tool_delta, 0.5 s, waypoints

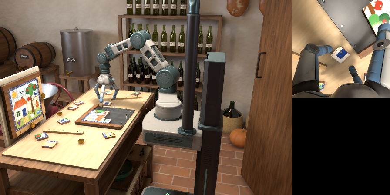R -263 618 1667, 1 100 -1, -99 1 14, 78, tips 0 -49 158, 124 0 138, 0 48 157, -124 0 138. Base. Camera 1510, 0 35 94, 100 0 0

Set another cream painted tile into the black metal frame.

R496502501499499497499t500499500i500500500m500500500r501500500 B500500500
